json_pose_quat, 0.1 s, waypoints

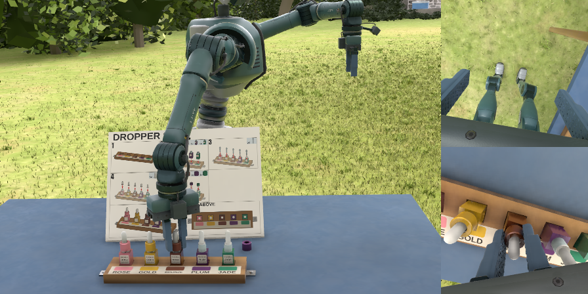R -43 -744 69, 0 0 -100, 87 50 0, 23. L 460 62 350, 0 0 -100, 0 -100 0, 110. Base. Camera 187 -1943 612, -9 96 -25, 100 8 -4
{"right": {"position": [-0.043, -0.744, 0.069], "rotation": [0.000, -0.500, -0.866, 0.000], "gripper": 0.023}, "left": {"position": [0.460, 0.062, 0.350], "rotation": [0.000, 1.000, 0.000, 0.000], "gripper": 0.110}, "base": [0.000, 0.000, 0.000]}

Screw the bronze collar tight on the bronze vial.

{"right": {"position": [-0.043, -0.745, 0.070], "rotation": [-0.002, -0.500, -0.866, 0.001], "gripper": 0.014}, "left": {"position": [0.461, 0.062, 0.350]}}
